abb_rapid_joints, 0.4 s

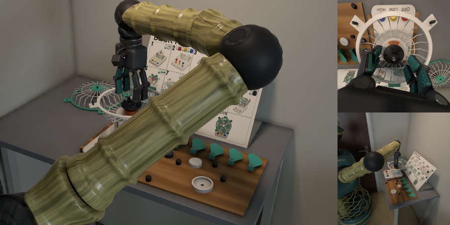R joints 144 46 50 112 -56 -81 79, 640 -226 994, 0 0 -100, 48 88 0, 67. Torso joints 430. Camera -397 -619 1543, 84 22 -49, 28 -96 4
MoveAbsJ [144.5,45.8,49.9,112.0,-56.2,-81.5,79.0], vmax, fine, tool0;
g_MoveTo 67.4;
Set_torso [429.8];

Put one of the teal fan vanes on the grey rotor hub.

MoveAbsJ [148.6,52.4,49.5,114.4,-65.4,-84.1,69.4], vmax, fine, tool0;
g_MoveTo 23.4;
